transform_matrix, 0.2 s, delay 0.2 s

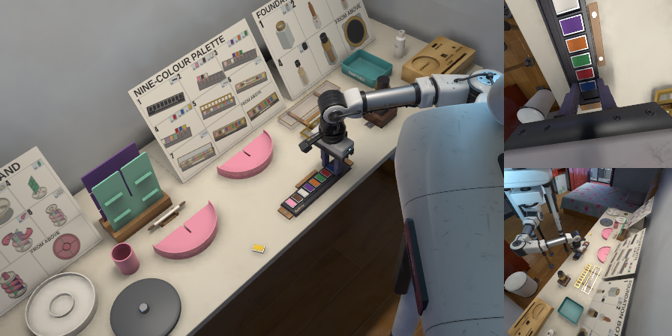R 577 289 801, 0 1 -100, 70 72 0, 33. Base. Camera -369 347 1909, 65 11 -75, 4 -99 -11
matrix: -0.717 0.697 -0.001 0.577 0.697 0.717 0.006 0.289 0.005 0.003 -1.000 0.801; gripper: 0.033
base: 0.000 0.000 0.000

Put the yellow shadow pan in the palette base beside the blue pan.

matrix: -0.717 0.697 -0.001 0.577 0.697 0.717 0.006 0.289 0.005 0.004 -1.000 0.809; gripper: 0.039
